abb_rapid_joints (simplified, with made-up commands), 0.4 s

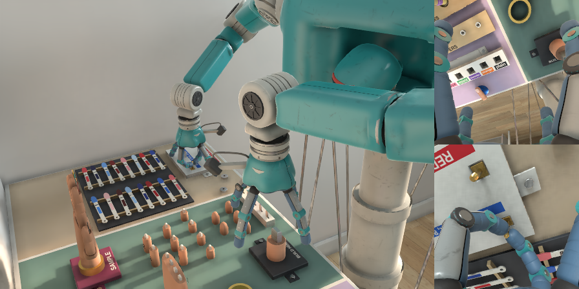R joints -48 57 4 118 50 -63 6, 97 -514 19, 0 0 -100, 100 3 0, 2, tips 0 -7 111, 89 0 114, 0 8 111, -88 0 115. L joints 85 14 -81 94 -97 82 6, 350 -46 211, 0 0 -100, 0 -100 0, 126, tips 0 73 123, 73 0 123, 0 -73 123, -73 0 123. Torso joints 573. Base. Camera 817 310 666, -62 -62 -47, -69 72 -4
T_ROB_R: MoveAbsJ [-47.9,57.2,3.7,117.6,50.1,-63.2,6.4], v10, fine, tool0;
T_ROB_R: g_MoveTo 1.6;
T_ROB_R: Set_thumb [0.0,-6.8,111.0];
T_ROB_R: Set_index [88.8,0.0,114.1];
T_ROB_R: Set_middle [0.0,8.1,111.1];
T_ROB_R: Set_ring [-87.9,0.0,114.8];
T_ROB_L: MoveAbsJ [84.8,14.1,-81.2,93.6,-96.6,82.3,5.9], v10, fine, tool0;
T_ROB_L: g_MoveTo 126.1;
T_ROB_L: Set_thumb [0.0,72.7,123.1];
T_ROB_L: Set_index [72.8,0.0,123.1];
T_ROB_L: Set_middle [0.0,-72.8,123.1];
T_ROB_L: Set_ring [-72.8,0.0,123.1];
Set_torso [573.3];
Set_base [0.0,0.0,0.0];

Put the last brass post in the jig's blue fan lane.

T_ROB_R: g_MoveTo 3.5;
T_ROB_R: Set_thumb [0.0,-8.4,111.0];
T_ROB_R: Set_index [88.4,0.0,114.3];
T_ROB_R: Set_middle [0.0,9.7,111.2];
T_ROB_R: Set_ring [-87.8,0.0,114.9];
